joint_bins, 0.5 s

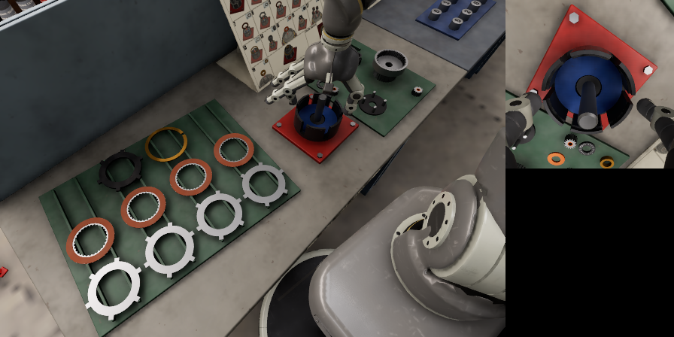R joints 58 28 40 124 -42 44 -46, 460 -170 99, 0 0 -100, 79 62 0, 115, tips 0 -70 176, 30 124 158, 0 68 178, -30 124 158. Torso joints 813. Base. Camera 137 269 670, 41 -29 -86, -60 -80 -2

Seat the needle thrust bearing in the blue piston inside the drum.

139 129 139 109 127 153 97 153 128 137 128 128 128 128 128 118 128 128 128 128 127 128 128 128
